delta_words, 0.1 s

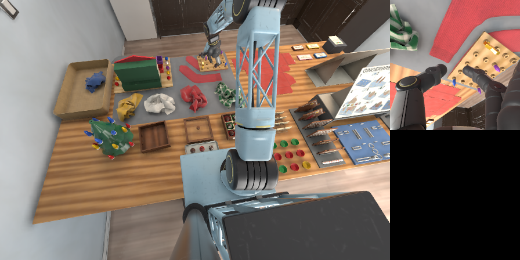R 139 740 914, 15 97 18, -60 -6 80, 32, tips 0 -29 176, 30 123 159, 0 26 178, -30 124 157. Base. Camera 1655, 0 90 43, 100 0 0

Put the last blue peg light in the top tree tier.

R right 50 down 16 away 42 tipnear 1 ccw 12 tipleft 2 open 1t500500500i500503498m500500500r500500500 B500500500
